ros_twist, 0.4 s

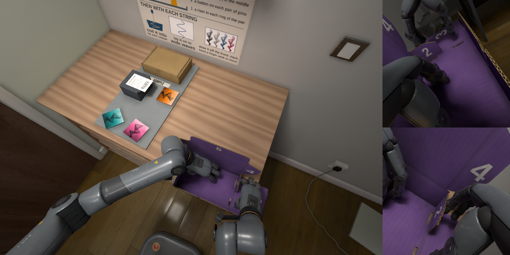R 540 -196 903, 12 7 -99, 99 -7 12, 66, tips 16 5 124, 27 88 125, 6 88 125, -16 88 121. L 556 -31 876, -5 -4 -100, -14 99 -3, 94, tips 16 10 123, 28 -94 126, 6 -106 123, -17 -97 121. Base. Camera 403 -68 1636, 41 19 -89, 36 -93 -3

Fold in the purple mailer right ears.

right_twist: {linear: {x: 0.011, y: 0.089, z: -0.009}, angular: {x: -0.06, y: -0.16, z: -0.26}}
right_gripper: {position: 0.065}
right_thumb: {thumb_x: 0.000, thumb_y: 0.000, thumb_z: 0.000}
right_index: {index_x: 0.000, index_y: 0.000, index_z: 0.000}
right_middle: {middle_x: 0.000, middle_y: 0.000, middle_z: 0.000}
right_ring: {ring_x: 0.000, ring_y: 0.000, ring_z: 0.000}
left_twist: {linear: {x: 0.000, y: 0.000, z: 0.000}, angular: {x: 0.00, y: 0.00, z: 0.00}}
left_gripper: {position: 0.079}
left_thumb: {thumb_x: 0.000, thumb_y: 0.000, thumb_z: 0.000}
left_index: {index_x: 0.000, index_y: 0.000, index_z: 0.000}
left_middle: {middle_x: 0.000, middle_y: 0.000, middle_z: 0.000}
left_ring: {ring_x: 0.000, ring_y: 0.000, ring_z: 0.000}
cmd_vel: {linear: {x: 0.000, y: 0.000}, angular: {z: 0.000}}
